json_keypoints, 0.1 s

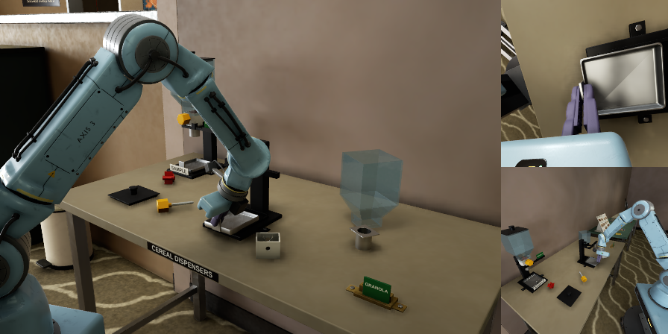R 463 -241 765, 18 44 -88, 92 -40 -1, 4. Base. Camera -435 -568 1202, 92 25 -31, 27 -96 0
{"arm": {"points": [441.5, -293.2, 871.0, 452.2, -236.1, 765.3, 473.7, -245.5, 765.0]}, "base": [0.0, 0.0, 0.000]}

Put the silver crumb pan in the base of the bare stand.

{"arm": {"points": [442.3, -296.1, 864.3, 454.7, -236.8, 760.3, 473.0, -244.8, 759.8]}, "base": [0.0, 0.2, 0.000]}
